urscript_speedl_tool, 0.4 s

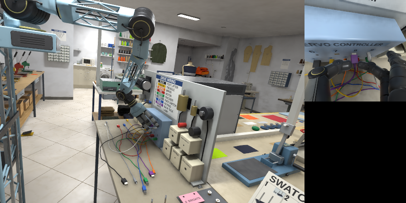R 30 435 1106, 67 74 4, 26 -18 -95, 12, tips 0 -20 158, 30 98 175, 0 16 161, -30 95 176. Base. Camera 565, 3 24 97, 99 -11 0

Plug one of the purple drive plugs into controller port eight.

speedl(in_tool([0.017, -0.001, 0.012, 0.00, 0.00, 0.00]), a=5)
rq_move(255)
set_thumb([0.000, 0.000, 0.000])
set_index([0.000, 0.000, 0.000])
set_middle([0.000, 0.000, 0.000])
set_ring([0.000, 0.000, 0.000])
set_base([0.000, 0.000, 0.000])
